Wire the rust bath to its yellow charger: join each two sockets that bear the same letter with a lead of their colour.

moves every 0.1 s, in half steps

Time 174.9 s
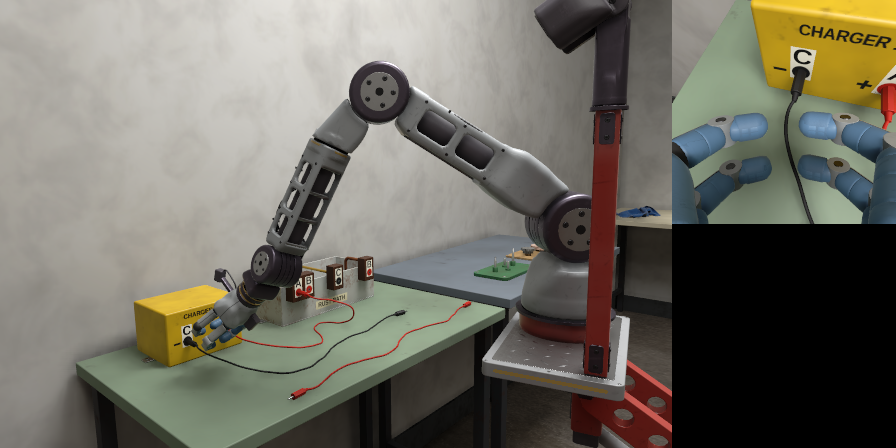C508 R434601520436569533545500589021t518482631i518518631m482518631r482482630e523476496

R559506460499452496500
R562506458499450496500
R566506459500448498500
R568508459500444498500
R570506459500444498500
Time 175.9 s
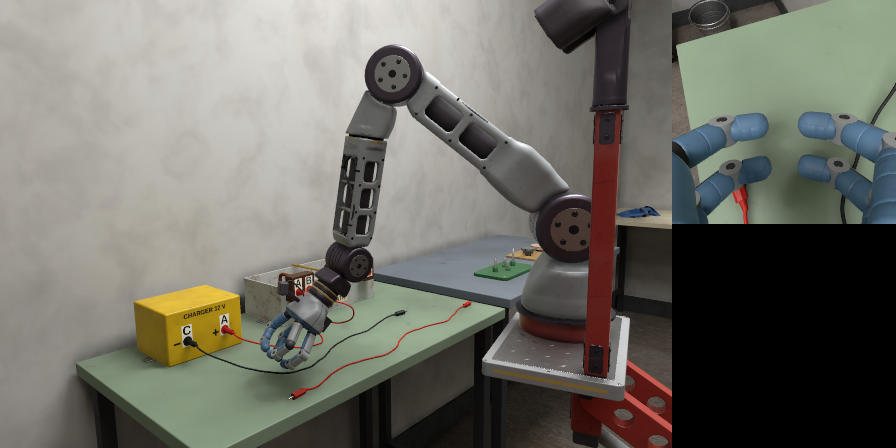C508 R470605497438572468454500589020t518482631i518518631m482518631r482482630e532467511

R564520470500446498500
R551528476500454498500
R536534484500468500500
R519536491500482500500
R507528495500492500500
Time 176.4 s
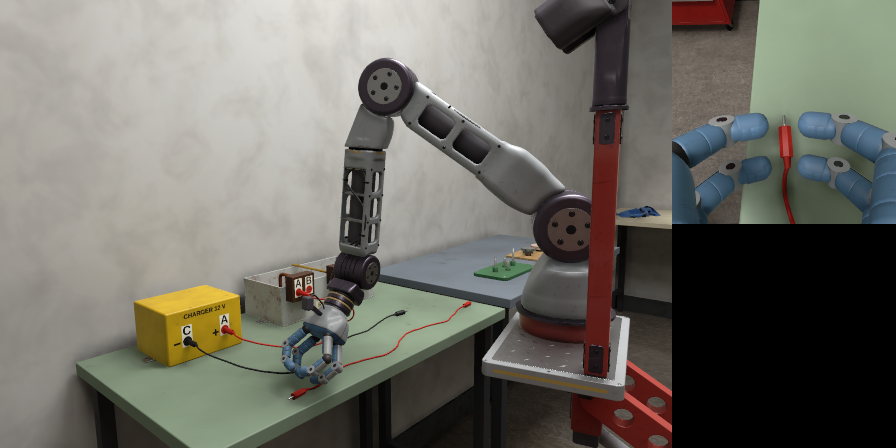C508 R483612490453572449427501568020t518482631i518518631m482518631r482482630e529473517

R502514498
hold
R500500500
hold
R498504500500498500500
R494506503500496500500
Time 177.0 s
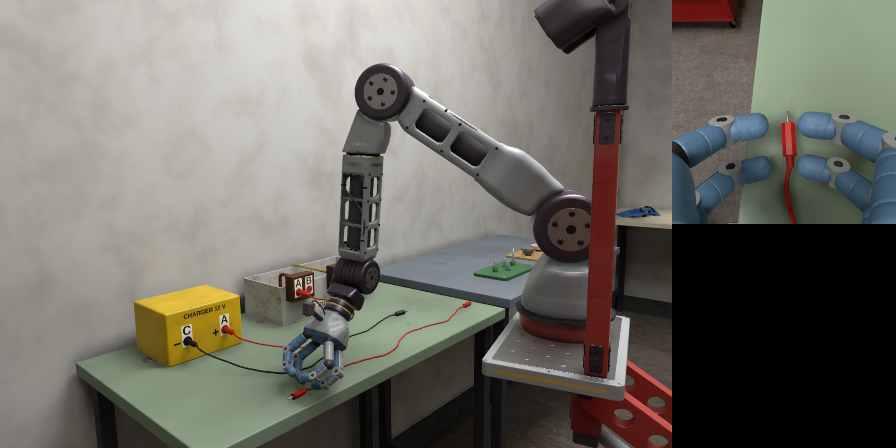C508 R483614490454572448426501567020t518482631i518518631m482518631r482482630e527475517

R492510503500496500500
R494512503
R498512500
R500510500
R500508500
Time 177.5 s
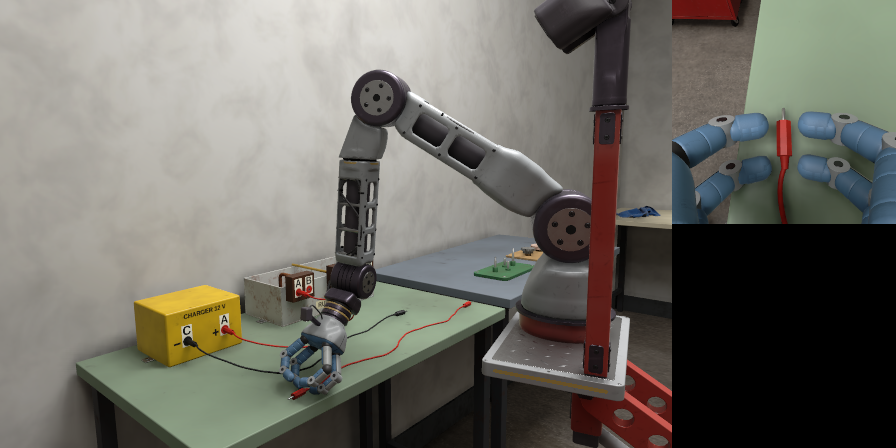C508 R482617491455572447424501565020t518482631i518518631m482518631r482482630e526477518

hold
hold
Rt500502500i500498500m500498500r500501500
Rt500505500i500495500m500495500r500505500
Ri500495500
Rt500504500i500495500m500495500r500505500
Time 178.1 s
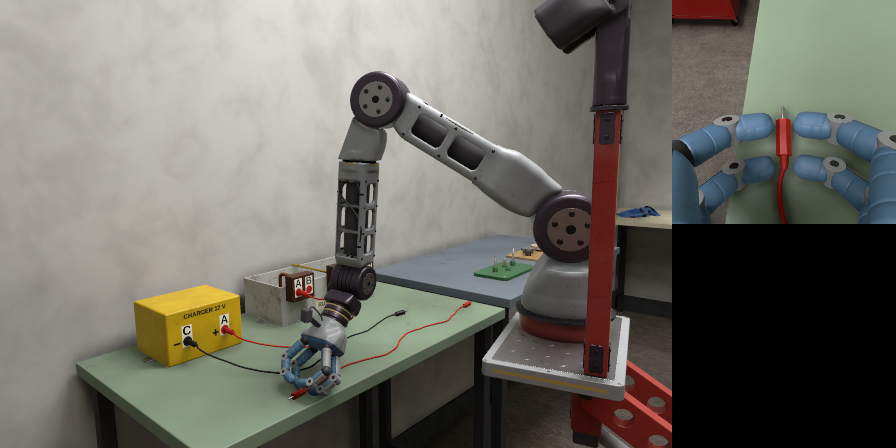C508 R482617491455572447424501565012t518486631i518514631m482514631r482486630e525478518

Rt500503500i500495500m500495500r500505500
Rt500503500i500495500m500495500r500505500
Rt500503500i500495500m500495500r500505500
Rt500504500i500495500m500499500r500505500
Rt500504500i500495500r500501500
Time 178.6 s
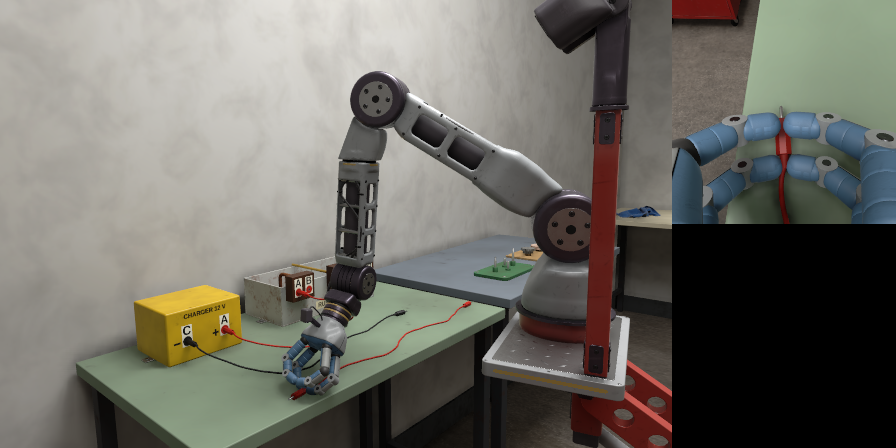C508 R482617491455572447424501565000t518491631i518507631m482510631r482491631e525478518

Rt500504500i500495500m500500499r500500499
Rt500505499i500494499
Rt500505499
Rt500506499
hold
Rt500504497i500493496m500496498r500504498
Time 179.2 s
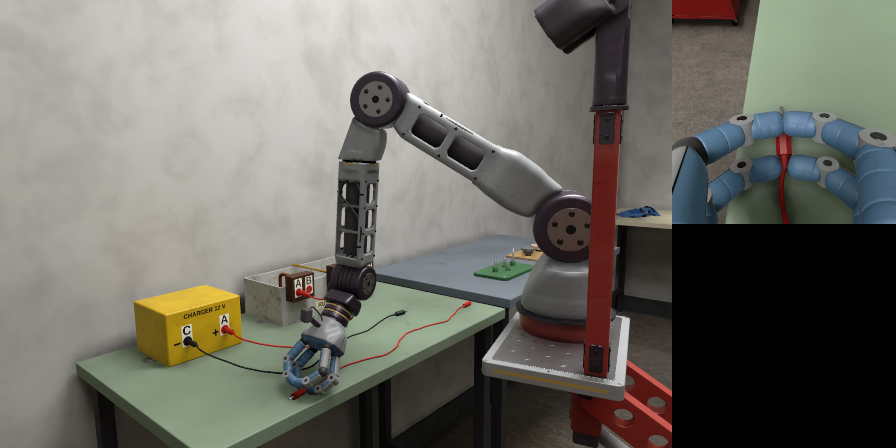C508 R482617491455572447424501565000t518495633i518506633m482510631r482490631e525478518

Rt500510492i500483488m500486492r500514492
Rt500517486i500474478m500477484r500523484
Rt500520482i500469471m500471477r500528477
R500496502m500471476
R501482508500502500500
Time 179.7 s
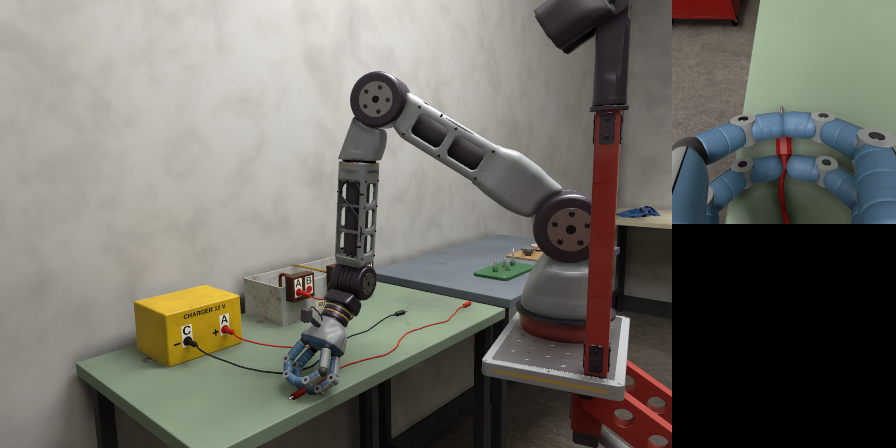C508 R482617491455572447424501565000t518496631i518505632m482509631r482491631e525478518

R505466517500508500500
R508454537497522496500
R511448559493536495500
R514446579491546495500
R516448591491552495500
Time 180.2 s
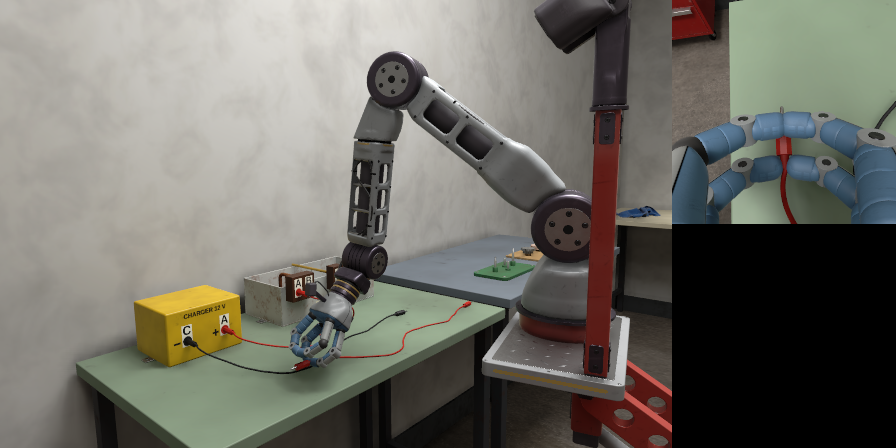C508 R484605503446572456442505581000t518496631i518505632m482509631r482491631e536467522

R518452598491554497500
R518458602492554499500
R519462606492554499500
R519464608492554499500
R519468610492554499500
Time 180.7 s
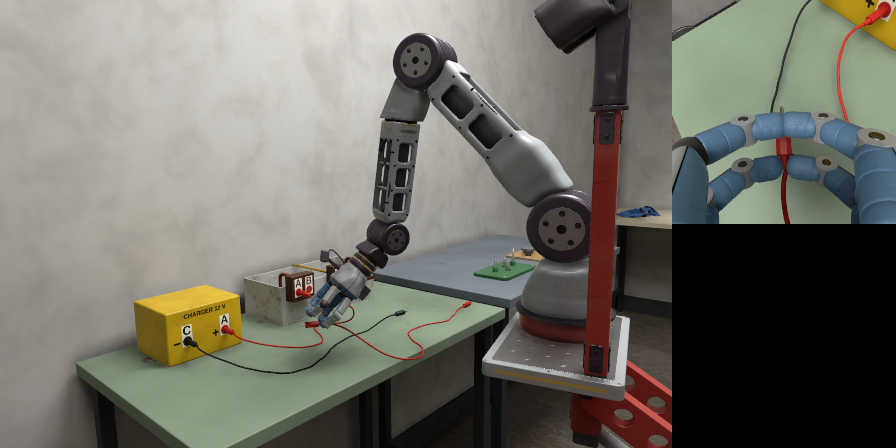C508 R488594531431570481487513598000t518496631i518505632m482509631r482491631e550458529

R520470612492554499500
R520476612492556499500
R518478613494556499500
R514486613494554499500
R512490612494554501500
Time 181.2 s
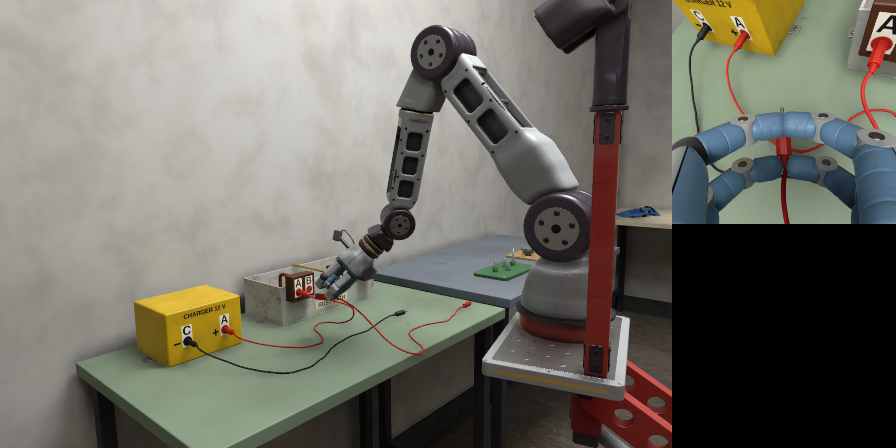C508 R493588561430570511535521592000t518496631i518505632m482509631r482491631e560454534

R507502610494556503500
R502512605494554503500
R492524590494544501500
R483530572496532501500
R478530550500518500500
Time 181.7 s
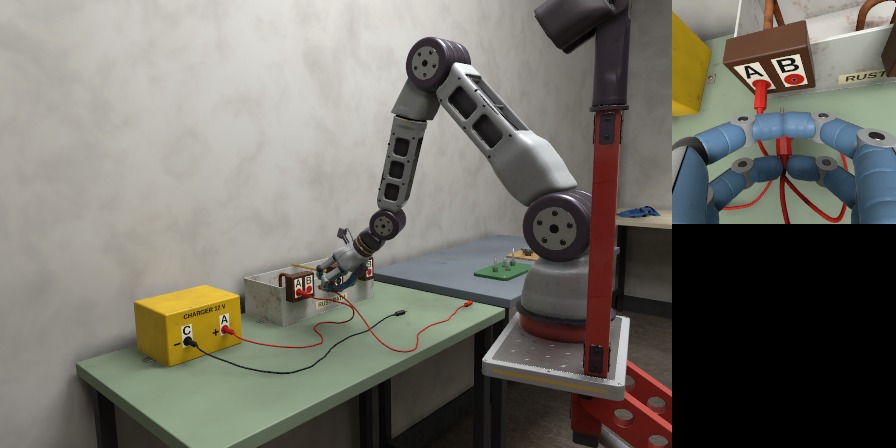C508 R493592587438571535568526568000t518496631i518505632m482509631r482491631e557459540

R478522530502508500500
R488512512
hold
hold
hold
R498500500
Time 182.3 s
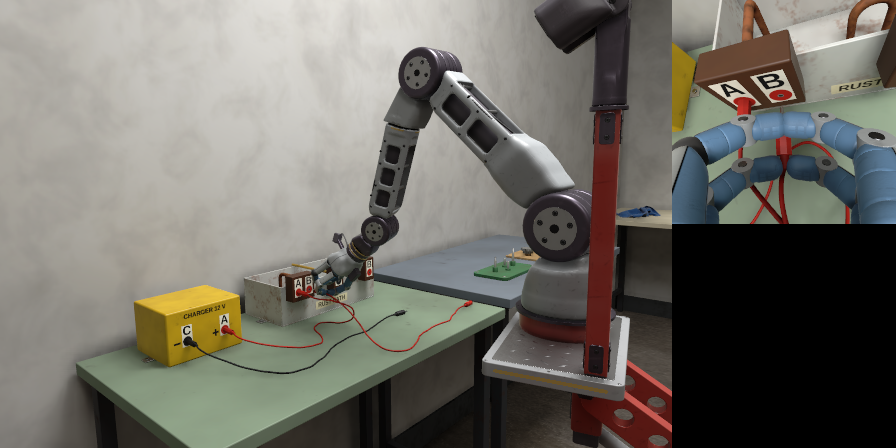C508 R490595591440570537571525566000t518496631i518505632m482509631r482491631e554463543

hold
R496500503
R494498503
R493500505500502502500
R493500505
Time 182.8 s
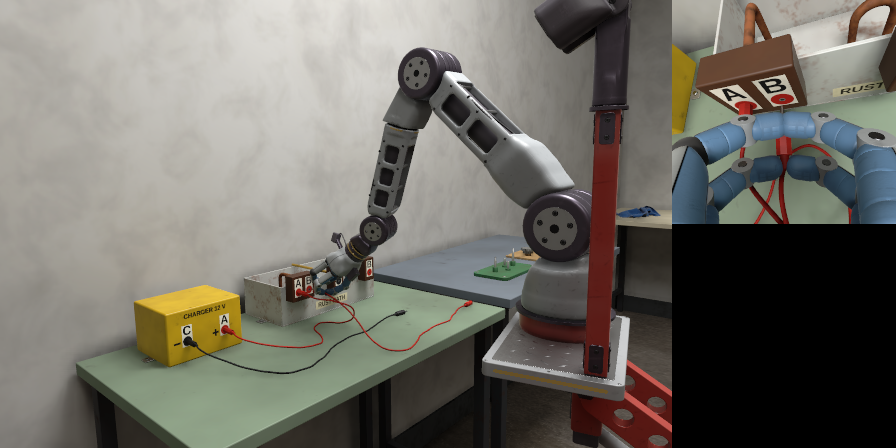C508 R489595591439570538571526566000t518496631i518505632m482509631r482491631e554463543

R493500507
R491498507
R491500509
R491500507
R491498509
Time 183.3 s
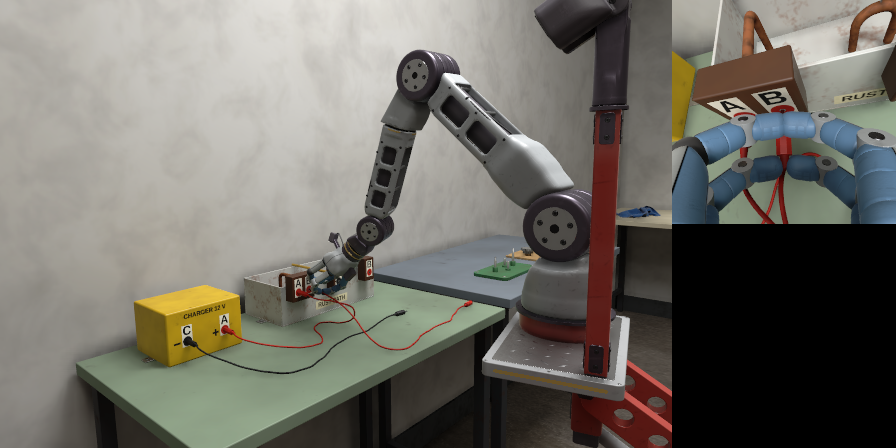C508 R487595593440570538571526566000t518496631i518505632m482509631r482491631e553464543

R489498510500500500500
R490498512
R489500510
R488500512
R484500515
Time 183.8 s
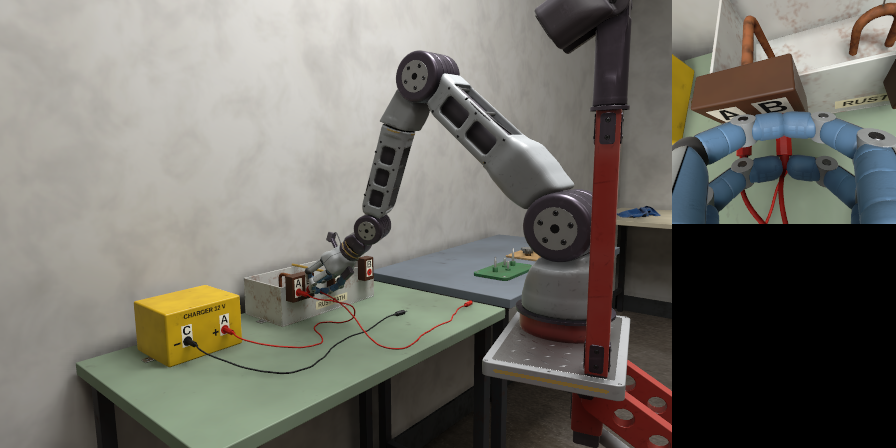C508 R486595595440571537571526565000t518496631i518505632m482509631r482491630e553464544

R484498517
R484498515
R480496517
R500500500500500500500m500471477
R500498500500500502500
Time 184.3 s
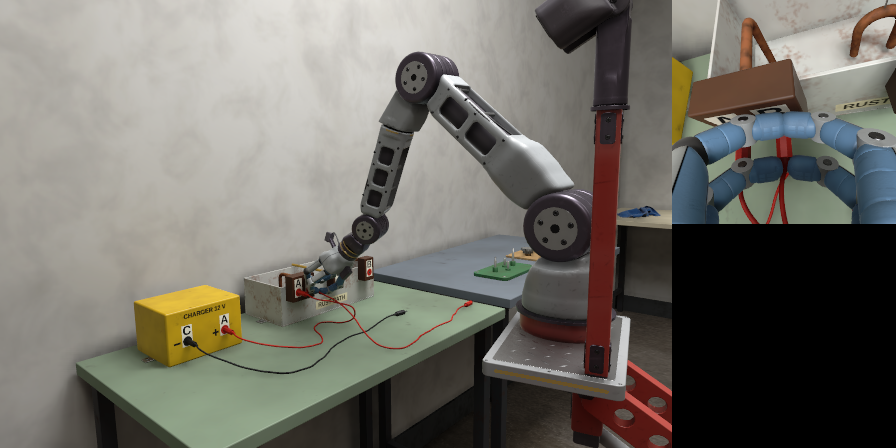C508 R485595595440571537571526565000t518496631i518505632m482510631r482491630e553465544

hold
Rm500471476
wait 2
R501498496502500502500
R505498493
Rm500471475
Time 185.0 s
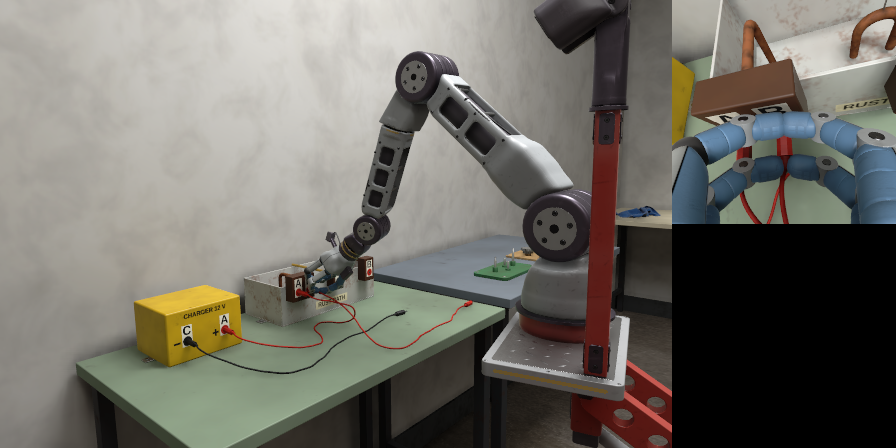C508 R485595595439570538571526565000t518496631i518505632m482510632r482492630e553464544

R503500495
Rm500471474
hold
R500500500500500500500
Rt500518483i500471472
Rt500517483i500472473
hold
Rt500516484i500473474
Rt500511488i500480480m500475480r500522483
Rt500499496i500497493m500489491r500508494
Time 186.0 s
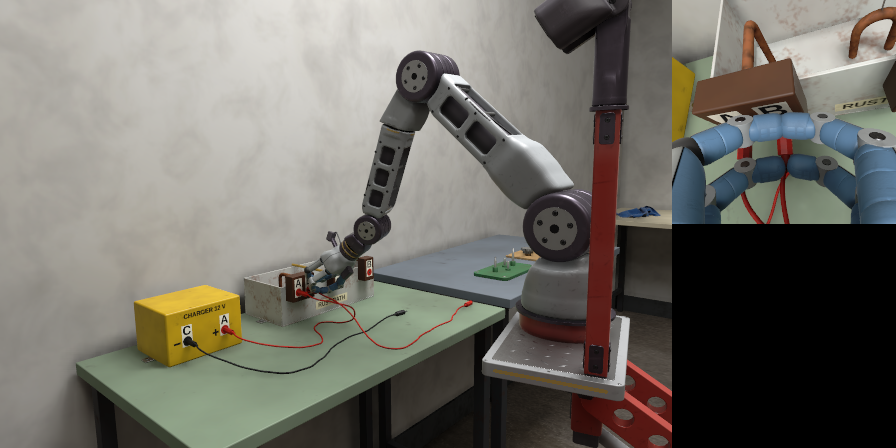C508 R486595595439570538571526565000t518494629i518504629m482510632r482493630e553464543

Rt500487501i500513500m500502498r500495500
Rt500485503i500517503m500505499r500492501
Rt500489502i500514503m500507499r500491501
Rt500497501i500506502m500505501r500495501
Rt500501500i500501500m500502500
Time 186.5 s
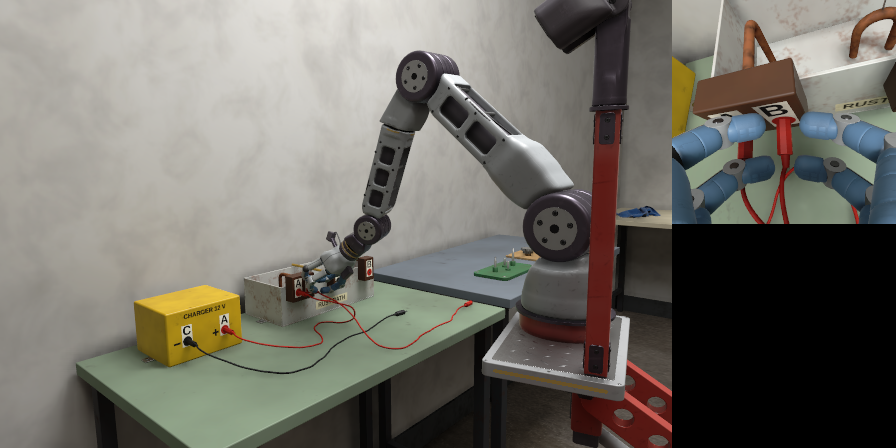C508 R486595595439570538571526565023t518480630i518519631m482515630r482485631e553464543

Rt500500501i500501500m500502500r500498500
R511490494500502500500t500499500m500503500r500497500
R524478488500506498500t500499500
R543474491501520496500t500501500i500499500
R559484503503538495500i500499500
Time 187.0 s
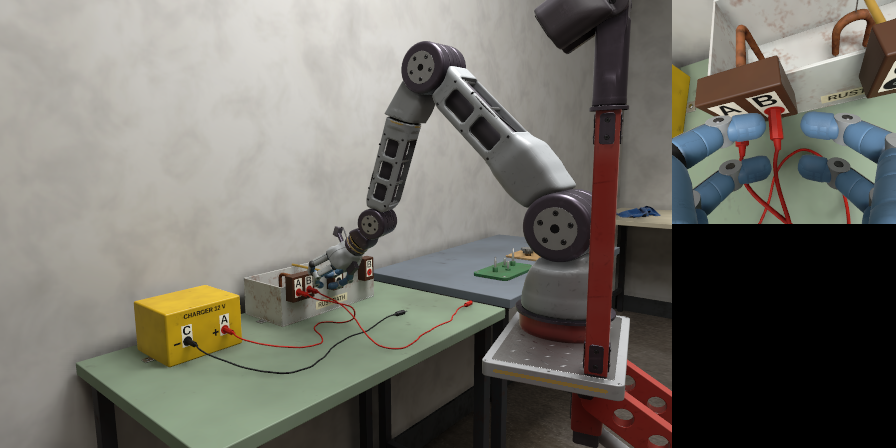C508 R492591594445571544578524558023t518481631i518519631m482518631r482482631e555460540

R567496512505550493500
R566506518505554491500
R560512519503554491500
R560516519501554492500t500501500i500499500
R558518519501554492500
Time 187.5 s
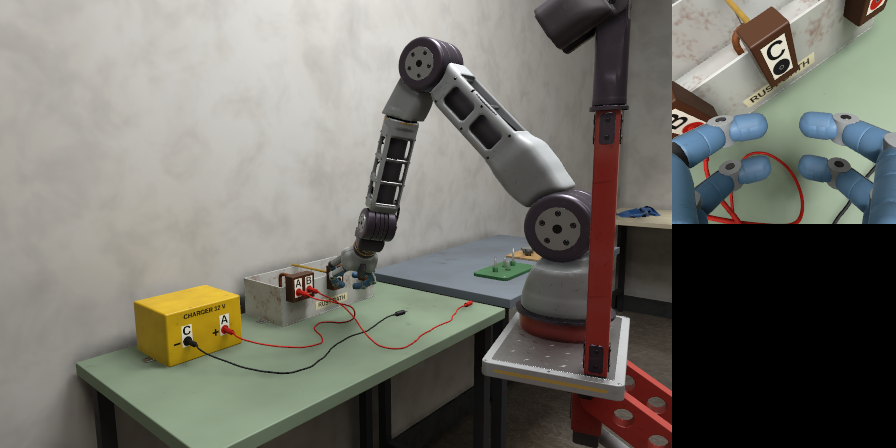C508 R510593599476572565597517517021t518482631i518519631m482518631r482482631e553459536

R558520521501556492500
R558522521500556490500
R556522520500554490500
R553522518501554492500
R553522518499554492500
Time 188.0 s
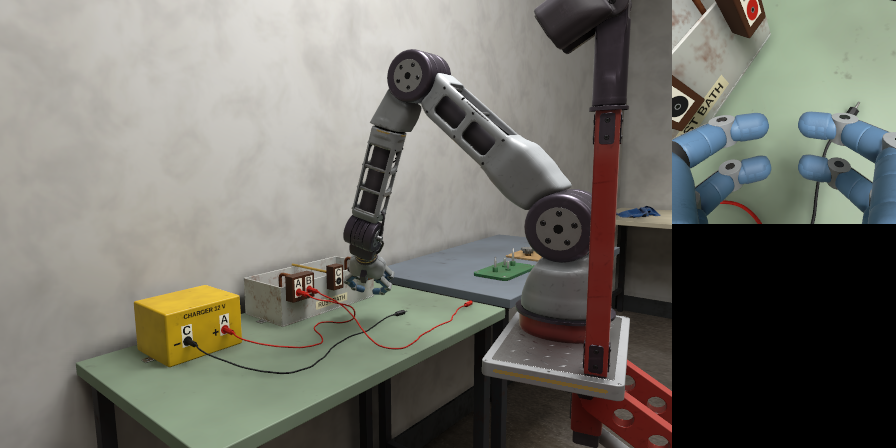C508 R526598604515572568595510469020t518482631i518518631m482518631r482482631e547465538

R555524518497554492500
R553526516497554492500
R551528514497554492500
R549530513497554492500
R544534511495548493500
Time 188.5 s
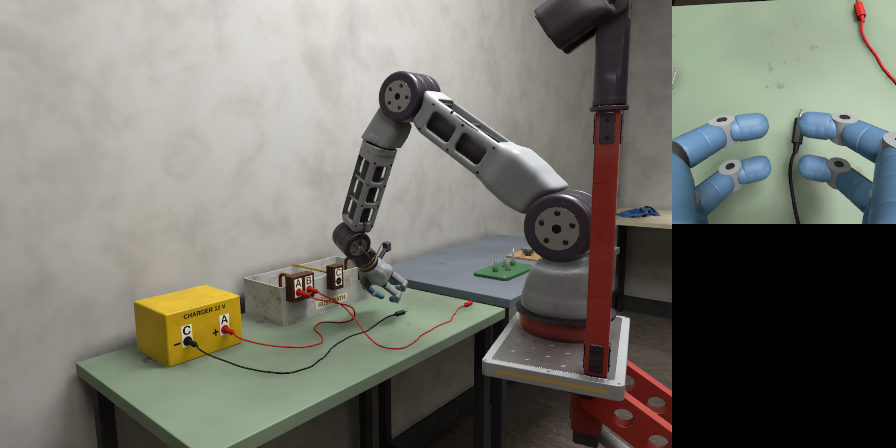C508 R540605607548572550570502429020t518482631i518518631m482518631r482482631e543474546

R535540507495540495500
R523540504497526496500
R511538502500512498500
R504524501
hold
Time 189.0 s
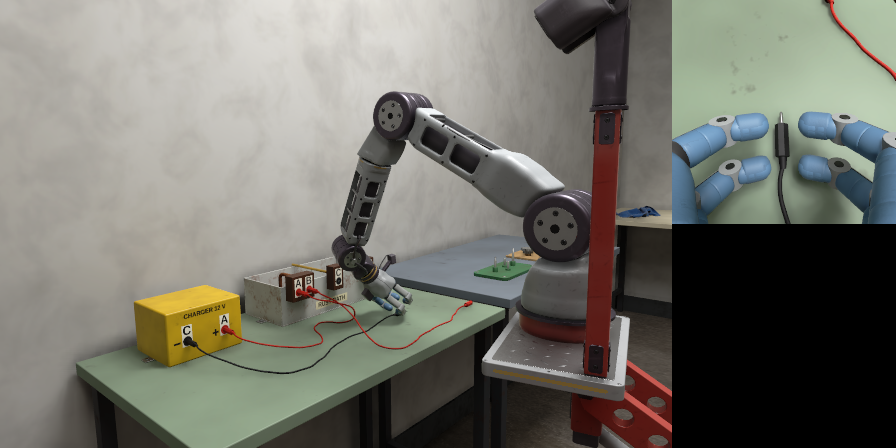C508 R545614607557571540558499418020t518482631i518518631m482518631r482482631e541484553

hold
R500506500500498502500
R500514502500496502500
R500518502
R500516500
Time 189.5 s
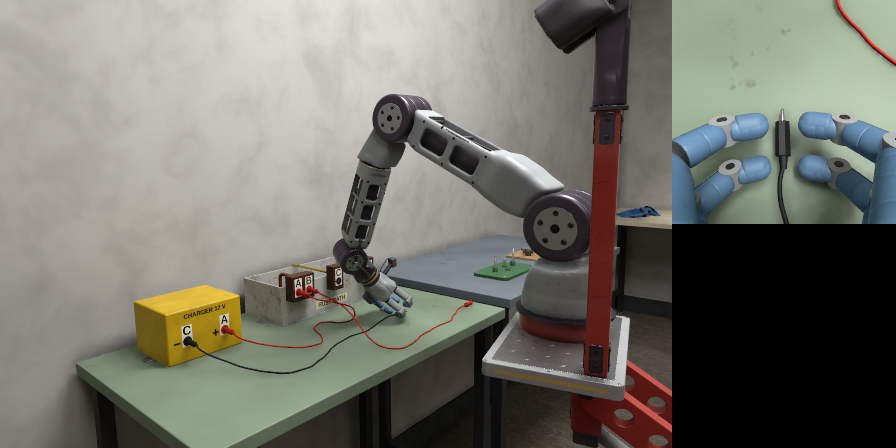C508 R545617607556572541559500419020t518482631i518518631m482518631r482482631e540485553

hold
hold
hold
Rt500503500i500497500m500496500r500504500
Rt500505500i500495500m500495500r500505500
Ri500495500m500495500r500505500
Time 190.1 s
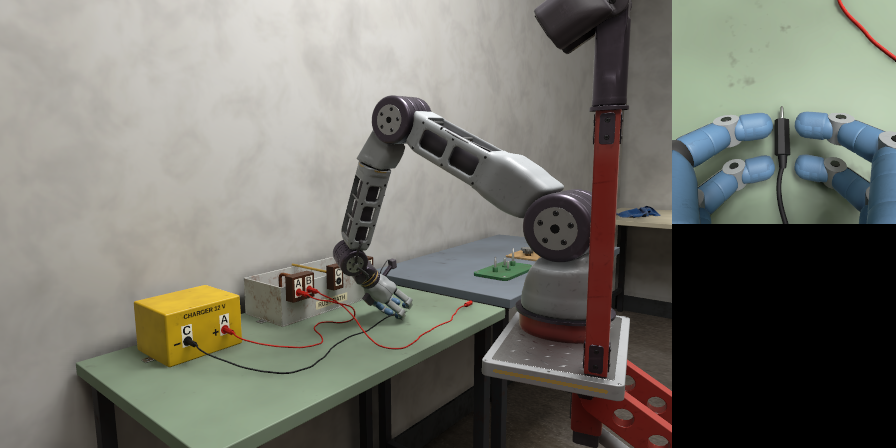C508 R545617607556572541559500419013t518486631i518515631m482515631r482485631e540486553

Rt500503500i500495500m500495500r500505500
Rt500503500i500495500m500495500r500505500
Rt500503500i500495500m500495500r500505500
Rt500504500i500495500m500495500r500505500
Rt500504500i500495500m500499500r500505500
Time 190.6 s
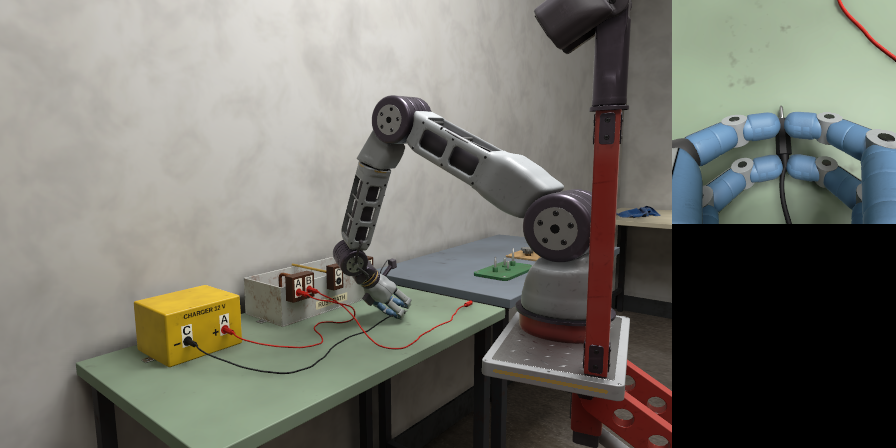C508 R545617607556572541559500419001t518491631i518508631m482509631r482491632e540486554

Rt500504500i500495500m500500499r500501499
Rt500504500i500495500m500500499r500500499
R500502500t500505500i500494500
Rt500505499i500494499
Rt500506499
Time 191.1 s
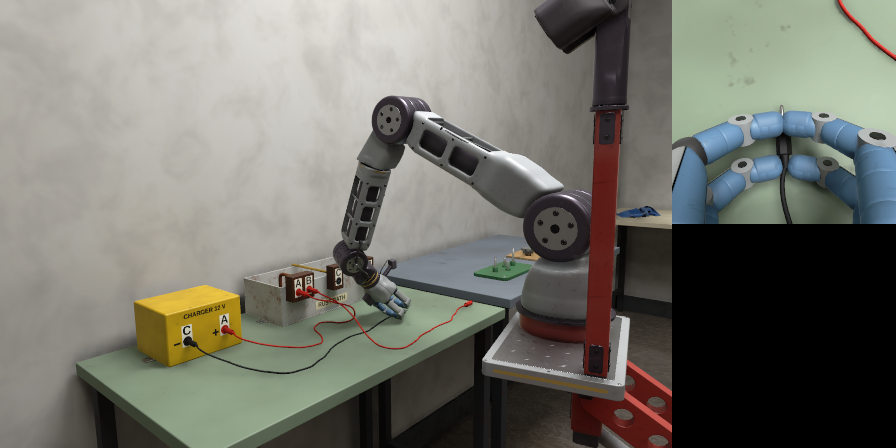C508 R545617607556572541559500419000t518494633i518505633m482510631r482491631e540486554

Rt500504497i500493495m500496498r500504498
Rt500510492i500483488m500486492r500514492
Rt500517485i500474478m500477484r500523483
Rt500521482i500469471m500471477r500529476
R498490500500496500500m500471476
R494472501500492500500
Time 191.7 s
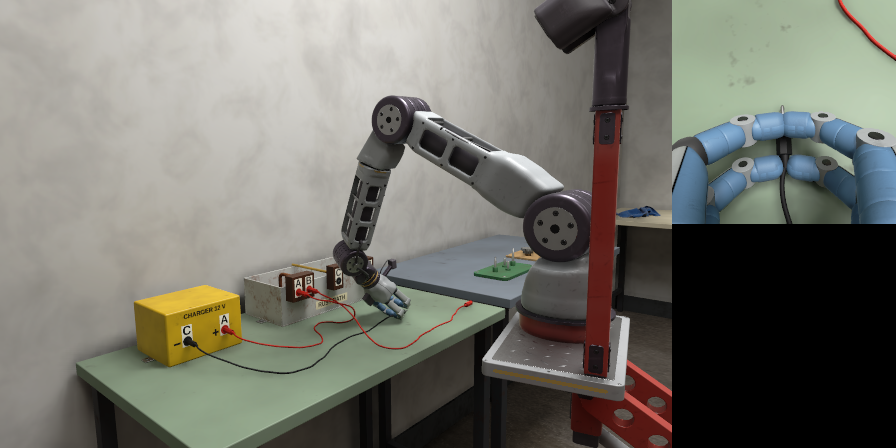C508 R545617607556572542560500420000t518495631i518504632m482509631r482491631e540485553

R486462502500478500500r500529475
R478462501502460498500
R474466500502446498500
R470472501502442498500
R470476501502442500500
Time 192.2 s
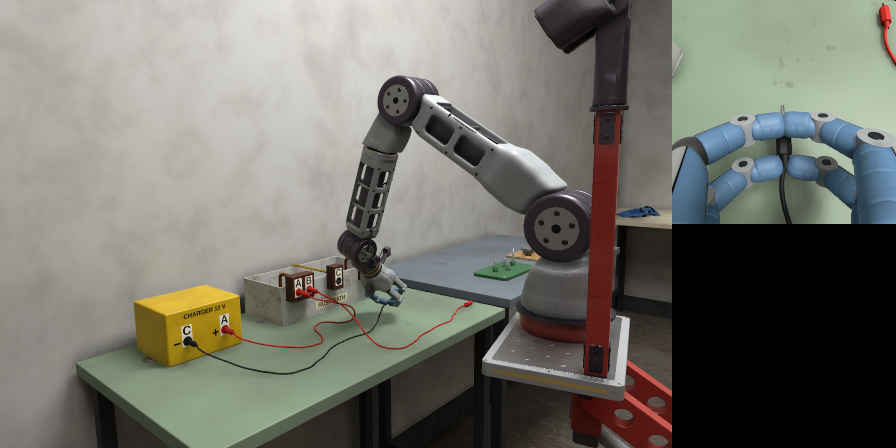C508 R539608609538571559584500446000t518495631i518504632m482509631r482491631e543475547

R469480499502442500500
R469480497502442500500
R469482497502442500500
R469480497500442500500
R469480497500442500500
